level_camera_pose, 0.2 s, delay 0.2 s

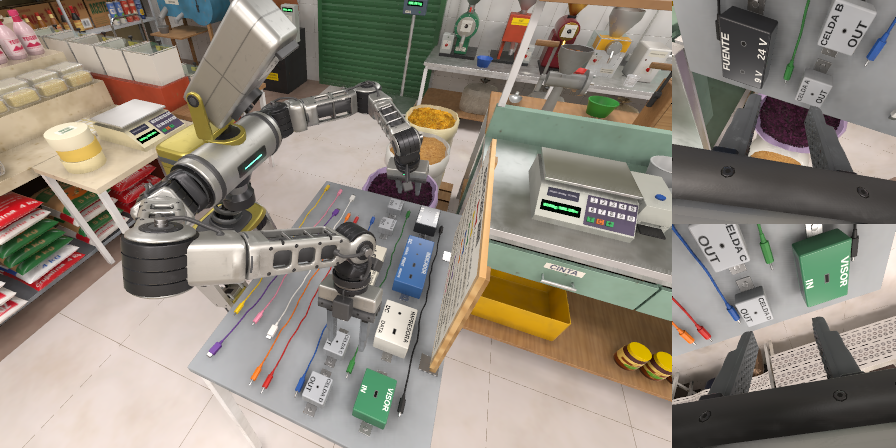R 31 587 291, -3 93 -37, 91 -13 -40, 53. L 237 589 780, 25 93 27, -92 13 37, 43. Base. Camera 747, 1 69 73, 100 -1 0
R508647323497593463591487460053 L559647445525593527408513537043 B500500500

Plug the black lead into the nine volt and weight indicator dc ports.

R526661313502599486591492459025 L578661439510599507405508530026
